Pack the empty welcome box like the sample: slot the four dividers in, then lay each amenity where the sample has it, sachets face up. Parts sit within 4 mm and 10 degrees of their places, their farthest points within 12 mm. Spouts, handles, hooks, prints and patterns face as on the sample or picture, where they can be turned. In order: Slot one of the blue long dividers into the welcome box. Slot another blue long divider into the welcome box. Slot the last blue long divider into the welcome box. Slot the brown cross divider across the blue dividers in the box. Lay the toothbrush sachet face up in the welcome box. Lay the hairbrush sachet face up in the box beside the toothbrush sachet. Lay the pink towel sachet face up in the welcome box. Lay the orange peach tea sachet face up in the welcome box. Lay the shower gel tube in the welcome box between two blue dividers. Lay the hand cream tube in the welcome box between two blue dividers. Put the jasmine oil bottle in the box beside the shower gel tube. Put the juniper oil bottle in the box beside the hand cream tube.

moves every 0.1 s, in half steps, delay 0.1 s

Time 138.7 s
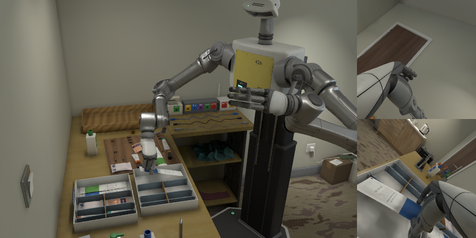C524 R469711565487599497522500403025t515521622i517577624m507548572r489545564e481652676 L543581470406502534532535588104t509510633i525388635m507387635r489387631e674632489

R500530500
R501534502506502501500
R501534504
R501530504
R501518502
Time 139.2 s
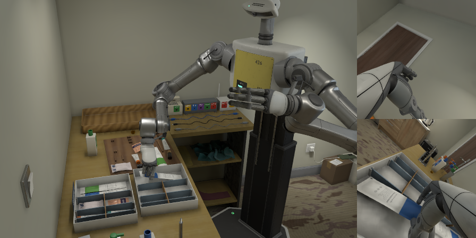C524 R468719566487599506520509402025t515521622i517577624m507547573r489545565e483655672 L543581470406502534532535588104t509510633i525388635m507387635r489387631e674632489

hold
Rm500500501
R500498503
Rt500502499i500498499
Rt500501500i500499500m500500499
Rt500499500i500501500m500500499
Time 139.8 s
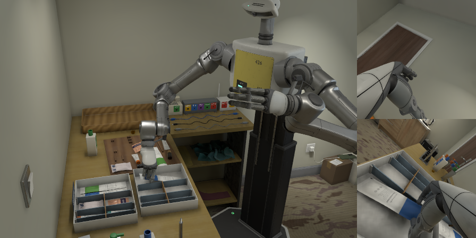C524 R468721566487599506520508402025t515521622i517577624m507547574r489545565e483655672 L543581470406502534532535588104t509510633i525388635m507387635r489387631e674632489

hold
Rt500499500i500501500
Rt500498500i500502500
Rt499496502i499505500m500500502r500500502
Rt498494506i499508503m500500505r500499504
